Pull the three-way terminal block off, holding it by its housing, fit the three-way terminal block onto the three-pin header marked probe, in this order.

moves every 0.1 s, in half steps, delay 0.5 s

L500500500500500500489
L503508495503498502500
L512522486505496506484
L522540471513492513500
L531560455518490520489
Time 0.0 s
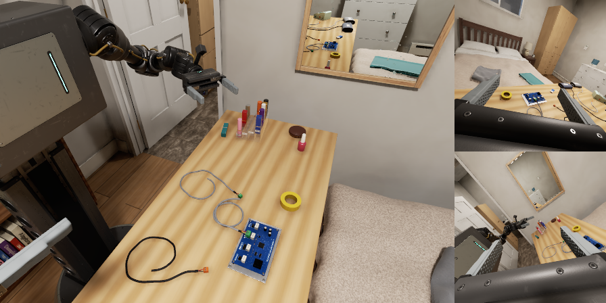C541 R443555302550507586579537451110e357590238 L494591420558507419419492442110e414606521

L532570442522488525500
L532574432524486526489
L525566428524484526500
L519558426524486526500e635504416
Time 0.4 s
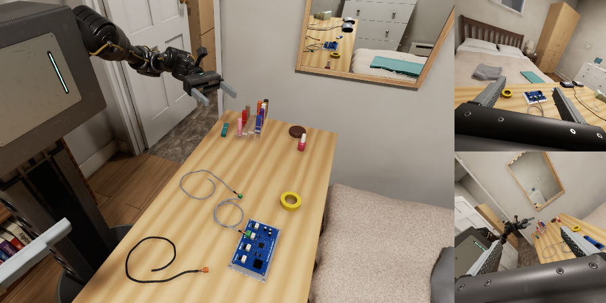C541 R442555302550507586579537451110e356590238 L496595417560513421421491439089e419607520

L513548429522488525489e642488406
L508538432521490522500e645468398
L502532436518490520500e645444391
L502528441516490519489e636428382
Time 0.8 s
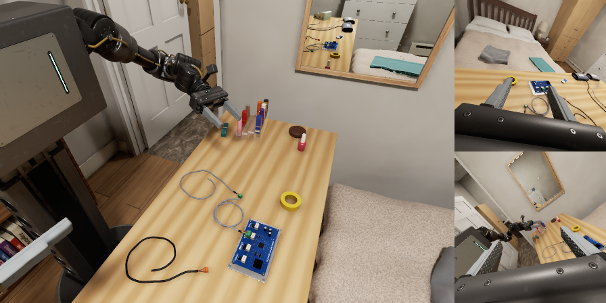C541 R443555302550507586579537451110e357590238 L502609404562535430429488431067e441610510

L500522447516492516500e620418386
L500516451514494515500e604392397
L498514457513494513500e591372410
L498516460513492513489e578372411
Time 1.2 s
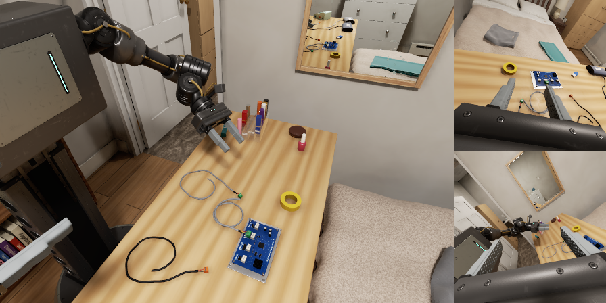C541 R443555302550507586579537451110e357590238 L504617390561553441437488424056e468606490

L496520446516490519500e566366378
L492526427522488525500e549372347
L491530414525486527500e525384333
L490534408527484528500e504408338
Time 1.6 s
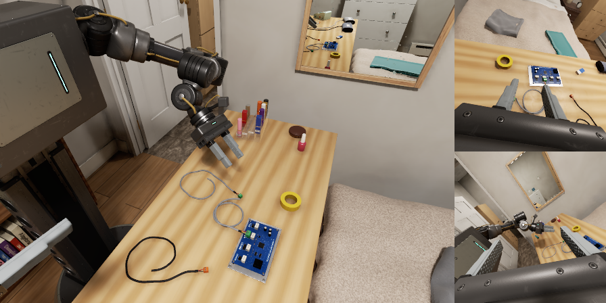C541 R443555302550507586579537451110e357590238 L504621380559563449441489420045e489587470

L493542418525484527500e490434360
R499498502 L501552435522486525500e479458389
L507552458518490520500e482472420
L509540477513494513500e485480448
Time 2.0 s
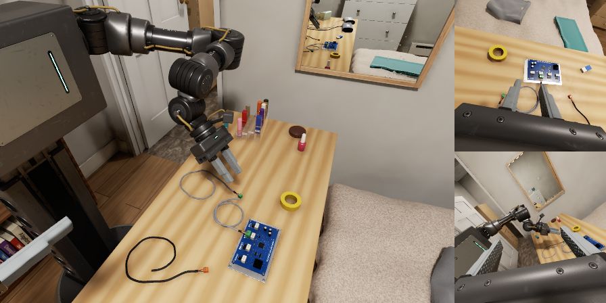C541 R443555302550507586579537451110e357590238 L503625369553575460448492415034e498567451

L506524492507498507500e493492475
Le498496492
hold
L499500502
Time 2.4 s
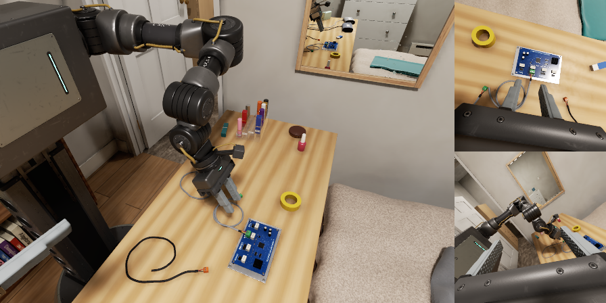C541 R442555302550507586579537451110e357590238 L503634354542588479459498409034e497553422

hold
L501504498499500502492
L505512496
L511524495
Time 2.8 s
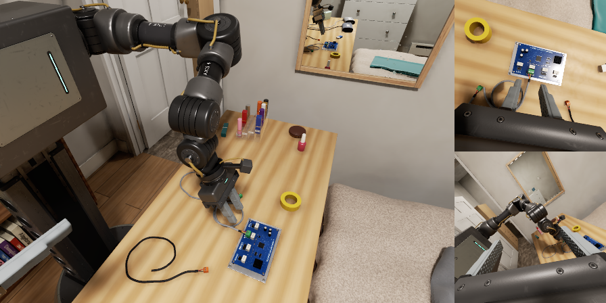C541 R443555302550507586579537451110e356590238 L504638352539591484460501408034e495551415

L517540492
L524554490
L525560488
L524554490
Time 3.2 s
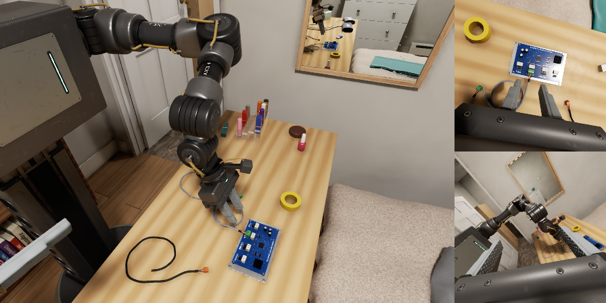C541 R443555302550507586579537451110e356590238 L504639352538591483460500408034e495551415

L517540492
L509526497
L504510498
hold
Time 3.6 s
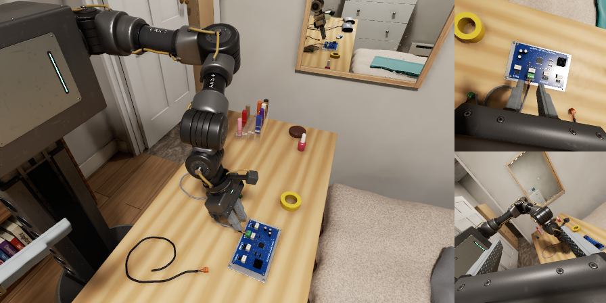C541 R443555302550507586579537451110e356590238 L508649350538591484460500408026e494559414

hold
hold
L500500500
hold
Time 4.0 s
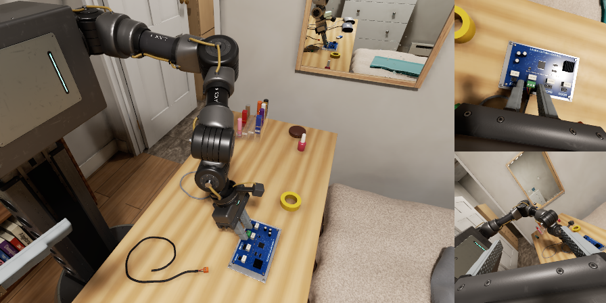C541 R443555302550507586579537451110e356590238 L511655349538591484460500408026e494563414

hold
L500500500500500500474
hold
hold
L500500500
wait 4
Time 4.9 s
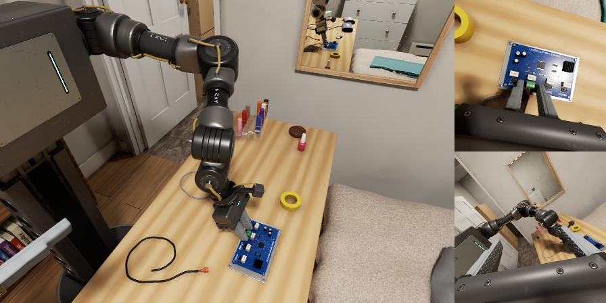C541 R443555302550507586579537451110e356590238 L511655348538591483460500408026e494563413

L498492499
L498486499
L498476499
L499468497
L495470489
L492486483
L487500469
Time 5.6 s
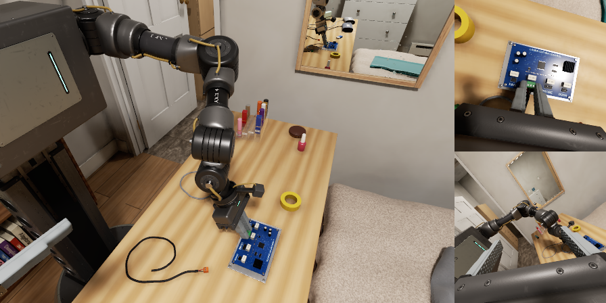C541 R443555302550507586579537451110e356590238 L511655348537591484460500408015e494563413

L484504463
L484508467
L490508479
hold
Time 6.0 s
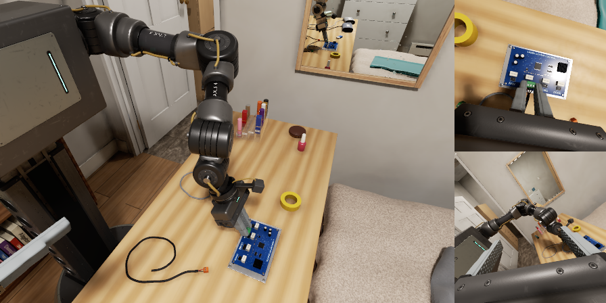C541 R442555302550507586579537451110e356590238 L510650346538591483460500408015e494560412

hold
hold
hold
L498500499
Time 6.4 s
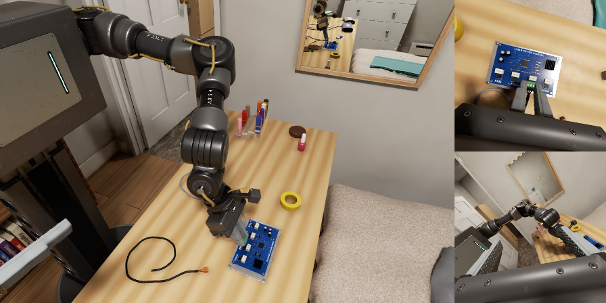C541 R443555302550507586579537451110e357590238 L508651340538591483460500408015e491561407

L498502499
L499506502
L501510503
L501512503
L500512500
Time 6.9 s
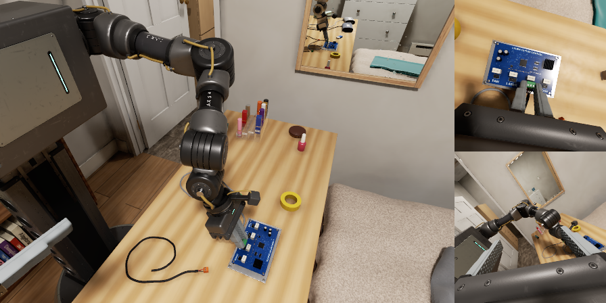C541 R443555302550507586579537451110e357590238 L508652340538591483460500408015e491562406

L500516500
L500520500e496506492
L500526500
L500526500
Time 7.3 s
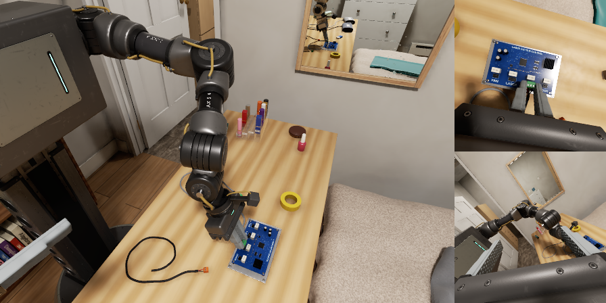C541 R443555302550507586579537451110e356590238 L507653340538591483460500408015e491563406

hold
hold
L500512500
L500504500
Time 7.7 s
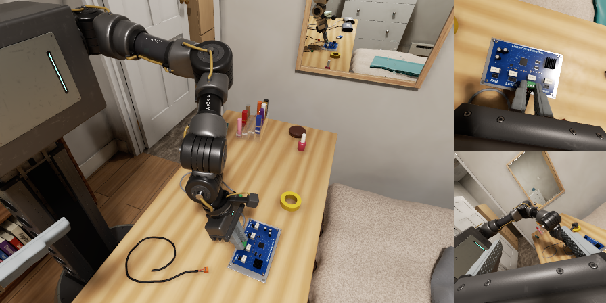C541 R442555302550507586579537451110e356590238 L507654340539590483460500408015e490563405

L500500500
L500498500
L500496500500500500500
hold
hold
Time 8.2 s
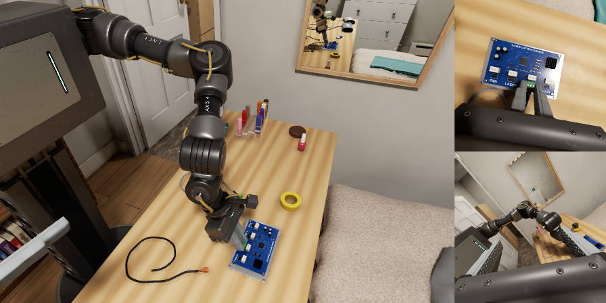C541 R442555302550507586579537451110e356590238 L507655340540590483460500408015e490564405

L500500500
hold
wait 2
L500500500500500500512
hold
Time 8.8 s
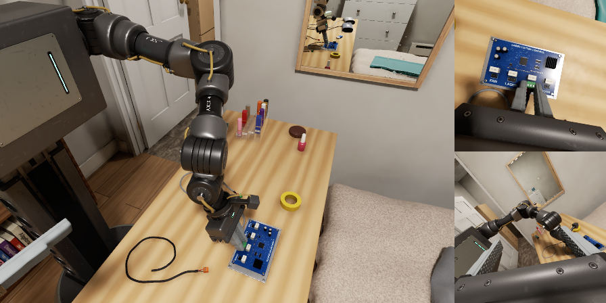C541 R443555302550507586579537451110e357590238 L507655340538591484460500408015e490563405

hold
hold
L496494502
L492480504
L485462507
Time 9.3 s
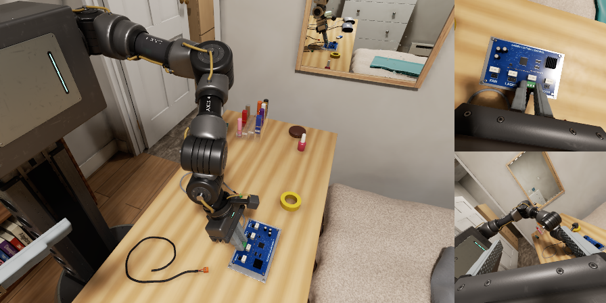C541 R443555302550507586579537451110e357590238 L508655340538591483460500408018e490563405

L476444510
L472432512
L469428513
L475436512e501442498
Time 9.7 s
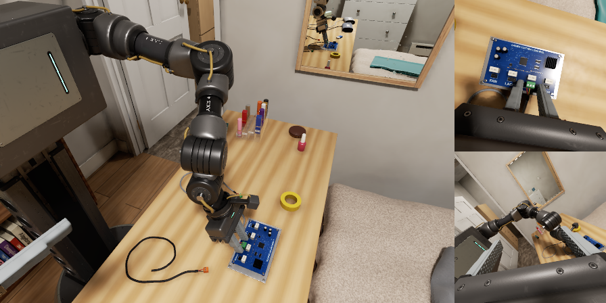C541 R443555302550507586579537451110e357590238 L507654340538591483460500408027e491562405

L482454509e497444493
L488472507e496458492
L493486503
hold
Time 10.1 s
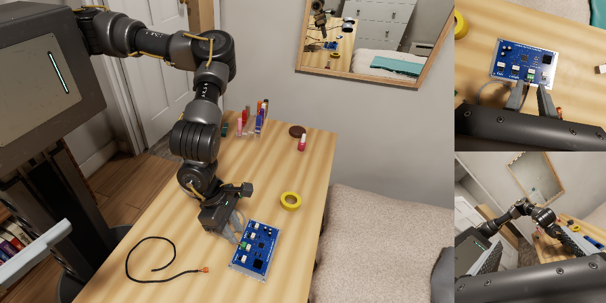C541 R443555302550507586579537451110e357590238 L503645342539591483460500408027e492556407

hold
hold
hold
hold
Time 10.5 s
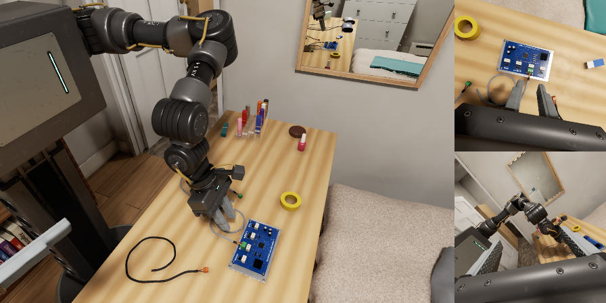C541 R442555302550507586579537451110e356590238 L499635344539591483460500408027e492546406

hold
hold
hold
hold
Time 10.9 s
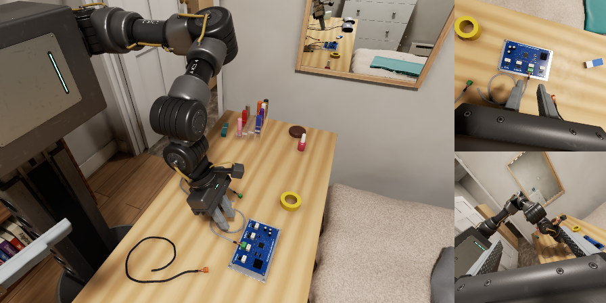C541 R443555302550507586579537451110e357590238 L499634344538591483460500408027e492546406

hold
hold
hold
hold
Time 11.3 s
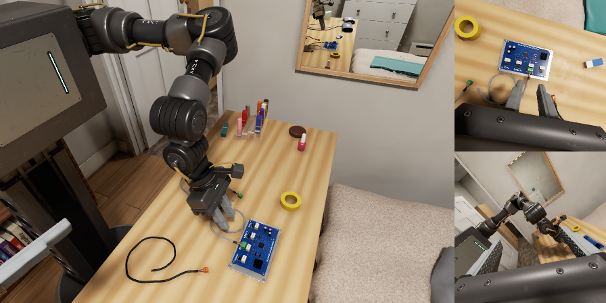C541 R443555302550507586579537451110e357590238 L499634344538591483460500408027e492546406

hold
